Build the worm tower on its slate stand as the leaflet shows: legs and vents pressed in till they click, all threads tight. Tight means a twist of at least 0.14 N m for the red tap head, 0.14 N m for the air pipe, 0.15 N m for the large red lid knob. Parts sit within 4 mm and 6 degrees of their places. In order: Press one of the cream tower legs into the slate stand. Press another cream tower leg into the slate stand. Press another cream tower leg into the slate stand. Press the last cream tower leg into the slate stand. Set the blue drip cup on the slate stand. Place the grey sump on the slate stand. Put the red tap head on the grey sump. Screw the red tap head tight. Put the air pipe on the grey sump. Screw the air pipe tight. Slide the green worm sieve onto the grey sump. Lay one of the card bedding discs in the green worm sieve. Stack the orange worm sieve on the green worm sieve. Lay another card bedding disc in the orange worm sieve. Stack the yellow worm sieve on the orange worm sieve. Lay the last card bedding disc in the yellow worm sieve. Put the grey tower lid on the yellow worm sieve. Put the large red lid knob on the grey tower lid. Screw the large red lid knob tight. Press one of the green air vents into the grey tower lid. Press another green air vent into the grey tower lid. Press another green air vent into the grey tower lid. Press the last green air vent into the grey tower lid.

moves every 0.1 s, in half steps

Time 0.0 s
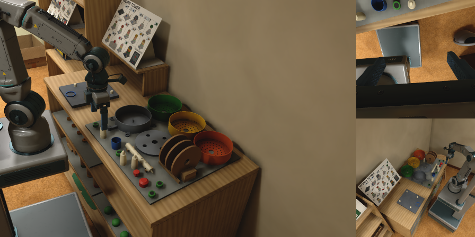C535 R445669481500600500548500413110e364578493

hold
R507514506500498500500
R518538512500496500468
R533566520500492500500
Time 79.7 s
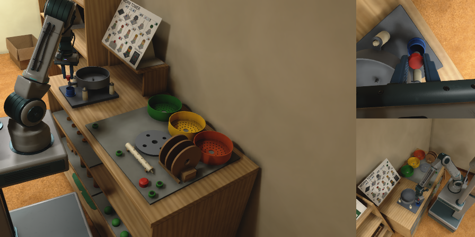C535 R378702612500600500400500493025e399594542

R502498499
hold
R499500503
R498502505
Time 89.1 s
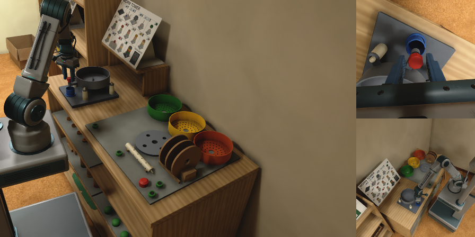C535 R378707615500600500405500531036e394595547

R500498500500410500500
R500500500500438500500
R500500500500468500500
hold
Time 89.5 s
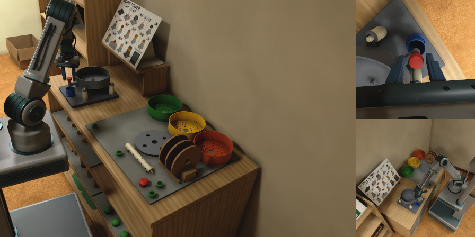C535 R378707615500600500400500493036e399597547

hold
hold
R499500498500502500477
hold
R500500500500500500500
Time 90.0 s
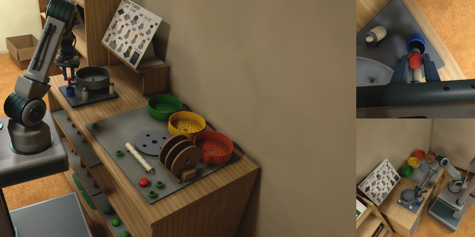C535 R378707615500600500400500494025e399597547

hold
R500500500500518500500e487496499
R500500500500554500500
R500500500500586500500
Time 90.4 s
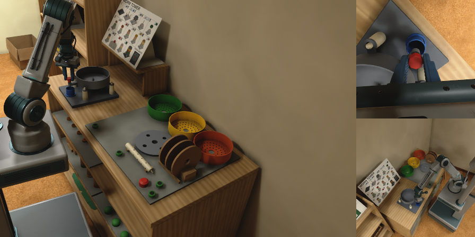C535 R378707615500600500402500517025e396596547

R500500500500606500500
R500500500500614500500
R500500500500618500500
R500500500500618500500
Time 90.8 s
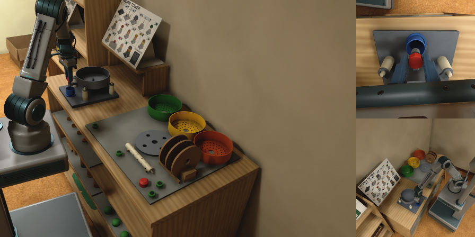C535 R378707615500600500444500583025e390594547

R500500500500618500500
R502500499500618500500e462492499
R502500499501620502500
R500500500500620500500
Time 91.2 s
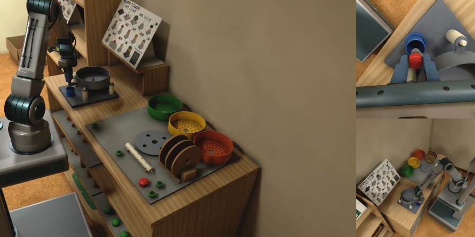C535 R378707615500600500524500597025e383593547

R500500500500618500500
R499500498500618500500
R501500497500618500500
R499500498500618500500
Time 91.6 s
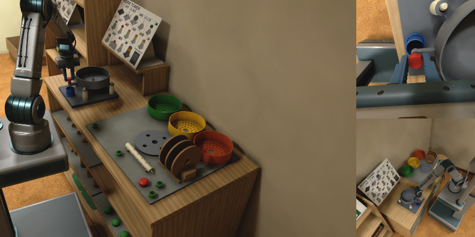C535 R378707615500600500588500548025e377593547

R500500500500618500500e463502501
R500500500500620500500
R500500500500620500500
R502500499500618500500
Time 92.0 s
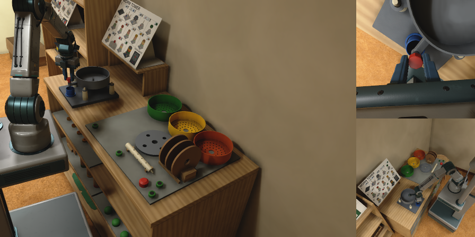C535 R378707615500600500595500467025e370593547

R502500499500618500500
R500500500500618500500
R499500498500618500500e462506504
R499500498500618500500
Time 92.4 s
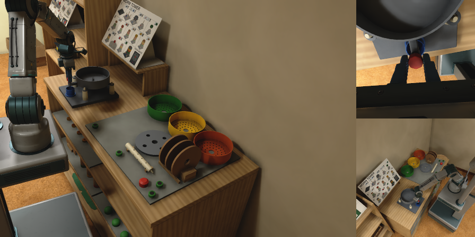C535 R378707615500600500540500408025e363594548

R499500498500618500500
R500500500501618502500
R500500500501618502500
R500500500500620500500e460514503
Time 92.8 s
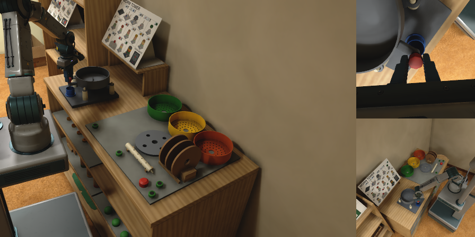C535 R378707615499600500459500409025e357596548

R502500499500620500500
R500500500500618500500
R502500499500618500500
R500500500500618500500
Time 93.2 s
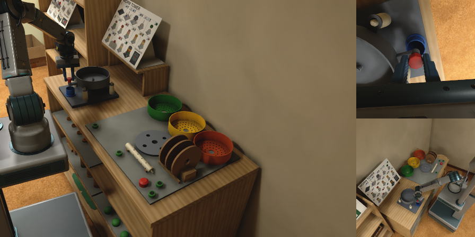C535 R378707615500600500405500469025e348599549

R500502500500618500500e450524507
R500500500500604500500
R500500500500576500500
R502500499500546500511
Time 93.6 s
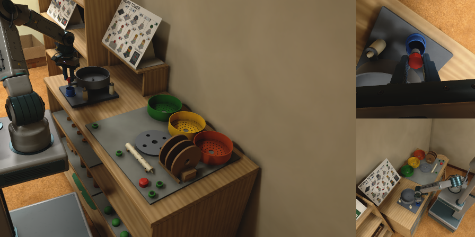C535 R378707615500600501405500532025e340603549

hold
hold
hold
R500500500500480500500
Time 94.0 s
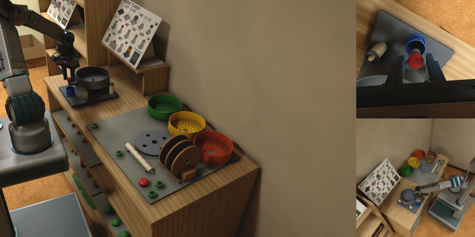C535 R378707615500600501407500536036e339603550

R500500500500448500500
R500500500500414500500
R500500500500394500500
R500500500500386500500
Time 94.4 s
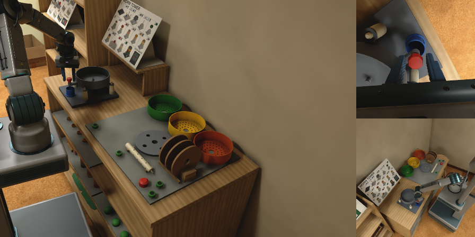C535 R378708615500600500403500476036e345600549

R502498499500382500500
R499498498500382500500
R500498500500382500500e536488497
R500500500500382500500
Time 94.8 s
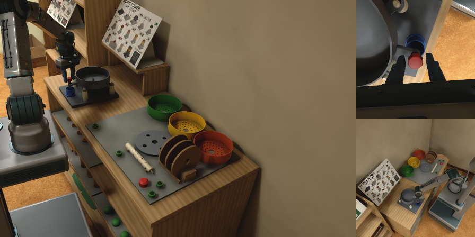C535 R378707615500600500452500412036e354597548

R500500500500382500500
R499500498500382500500
R500500500500382500500
R500498500500382500500
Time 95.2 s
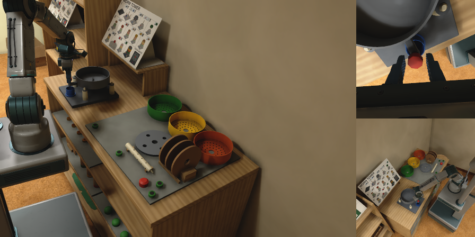C535 R377708615500600500533500406036e361595548

R502498499500382500500
R502500499500382500500e528496499
R500500500500382500500
R500500500500382500500
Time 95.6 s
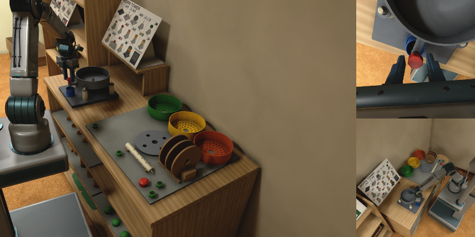C535 R377708615500600500592500461036e368594547

R500498500500382500500
R502500499500382500500
R500500500500382500500
R499500498500384500500
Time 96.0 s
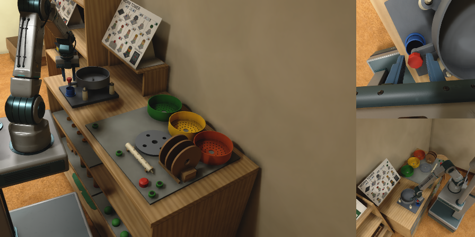C535 R378708615500600500591500541036e375593547

R500500500500384500500
R500500500500382500500e524500500
R502500499500382500500
R500500500502382499500
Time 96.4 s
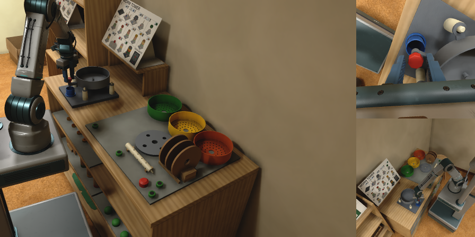C535 R378707615500600500532500595036e380593547

R500500500502382499500
R500500500500382500500
R500498500500382500500
R500498500500382500500
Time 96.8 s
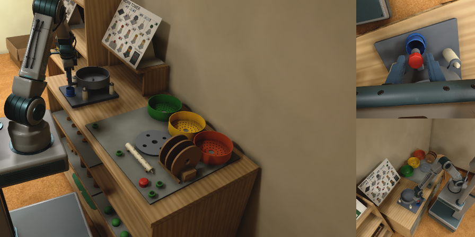C535 R378707615500600500451500587036e388594547

R500500500500382500500
R500502500500398500500
R502500499500424500500e517504499
R499498498502456499500
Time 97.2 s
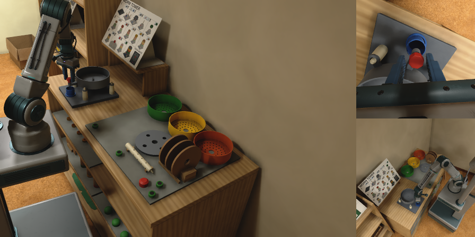C535 R378708615500600500410500545036e394595547

R499500498502480499500
R500500500
hold
hold
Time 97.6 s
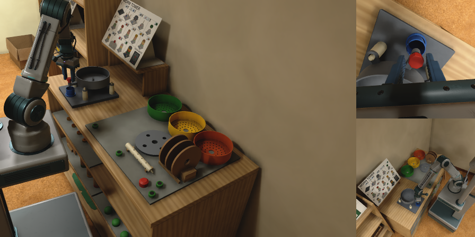C535 R378707615500600501407500536036e394595547

R500500500500500500477
hold
hold
hold
R500500500500506500500
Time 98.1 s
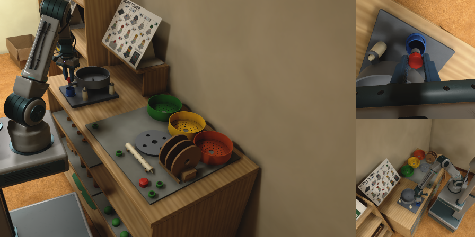C535 R378707615500600501407500536025e394595547

R500500500498536501500
R500500500498570501500
R500500500500596500500
R499500498500608500500
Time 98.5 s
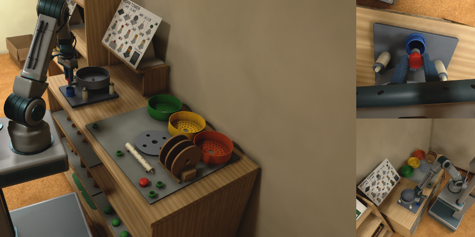C535 R378707615500600500429500571025e390595547

R499500498500612500500
R500500500500612500500
R500500500500612500500
R502500499500614500500
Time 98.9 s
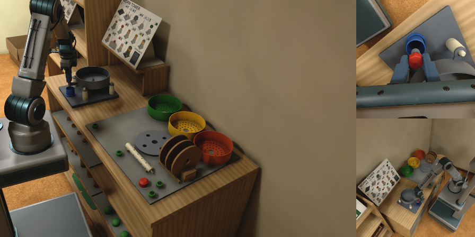C535 R378708615500600500500500600025e384594547

R502500499500614500500e463496501
R500500500500614500500
R500500500500612500500
R502500499500612500500
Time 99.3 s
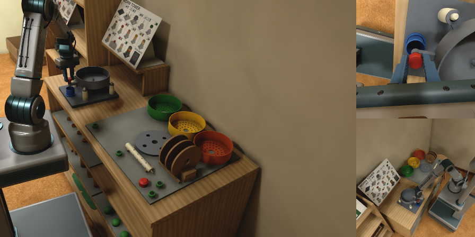C535 R378708615500600500572500570025e377593547

R502500499500614500500
R500500500500614500500
R499500498500612500500
R499500498500612500500e466502502
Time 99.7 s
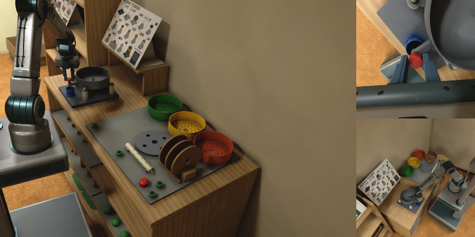C535 R378708615501600500600499498025e372593547

R499500498501614502500
R500500500500614500500
R500500500500612500500
R500500500501612502500
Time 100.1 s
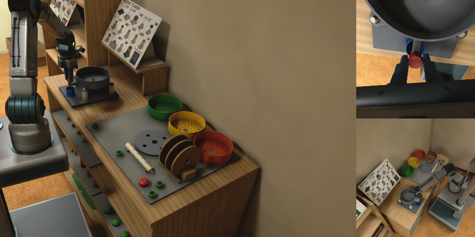C535 R377708615500600499569499427025e365594548

R502500499501614502500
R500502500500614500500e461508502
R500502500500612500500
R500500500500608500500
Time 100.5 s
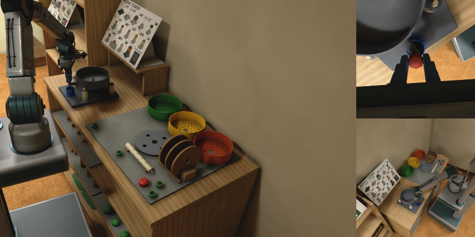C535 R377708615500600500496500400025e358595548

R502500499500592500500
R500500500500572500500
R499500498500560500500
R499500498500556500500
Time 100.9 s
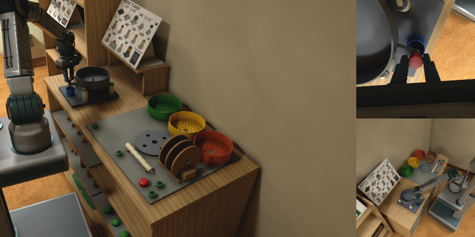C535 R378708615500600500444500417025e354597548

R500502500500556500500
R500502500500556500500e475510502
R500502500500556500500
R500502500500554500500
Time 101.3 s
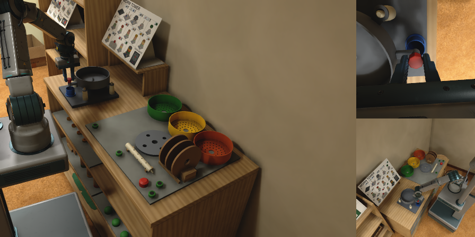C535 R377708615500600500416500445025e349598549

R502502499500542500500
R500500500500494500500
hold
hold
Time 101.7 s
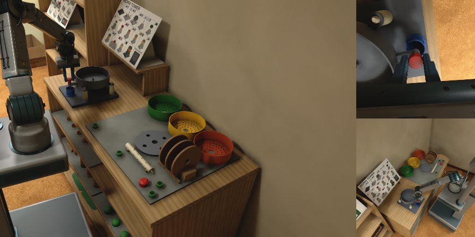C535 R378708615500600500412500452025e349599549

hold
hold
R500500500500498500511
hold
